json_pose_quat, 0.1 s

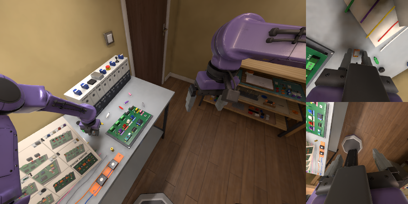R 382 -186 1241, 0 0 -100, 0 -100 0, 94. L 498 341 881, 1 17 -98, 4 98 17, 33. Base. Camera 129 -4 1545, 68 -3 -74, -5 -100 0
{"right": {"position": [0.382, -0.186, 1.241], "rotation": [0.001, -1.000, -0.001, 0.000], "gripper": 0.094}, "left": {"position": [0.498, 0.341, 0.881], "rotation": [0.002, 0.018, 0.996, 0.087], "gripper": 0.033}, "base": [0.000, 0.000, 0.000]}

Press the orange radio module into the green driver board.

{"left": {"gripper": 0.000}}
